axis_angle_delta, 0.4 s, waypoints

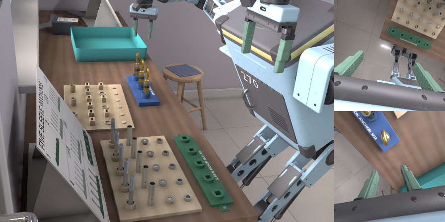R 314 -564 204, 0 0 -100, 85 -52 0, 50. L 368 278 419, 0 0 -100, 0 -100 0, 110. Base. Camera 907 907 689, -40 -79 -47, -91 41 9

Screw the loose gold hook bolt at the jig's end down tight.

done
